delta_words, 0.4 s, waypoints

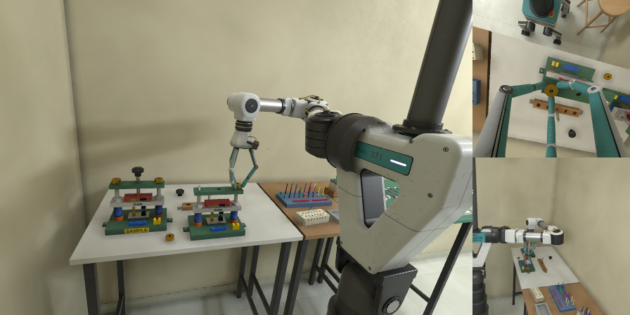R 38 332 784, 0 100 0, -100 0 -1, 26, tips 0 -19 200, 18 10 200, -17 10 200. Base. Camera 515, 3 28 96, 100 -10 0

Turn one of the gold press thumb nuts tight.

R right 0 cw 52 close 18t500515495i481490493m517489493 B500500500
